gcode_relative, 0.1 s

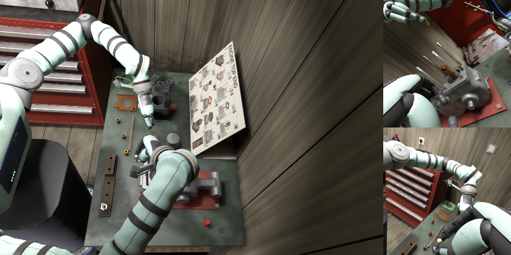R 460 -12 1111, -46 1 -89, -6 100 5, 0, tips 14 29 104, 14 45 106, 5 37 57. L 474 167 982, 8 -20 -98, -37 91 -21, 12, tips 14 -22 90, 15 -57 91, 5 -37 62. Base. Camera 512 -331 1797, 12 51 -85, 99 -2 13

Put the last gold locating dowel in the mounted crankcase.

T1 G91 G1 X21.1 Y3.4 Z-2.1 A0.3 B-0.2 C0.6 S0.0
T2 G91 G1 X0.4 Y0.3 Z-0.2 A0.0 B0.0 C0.0 S12.7
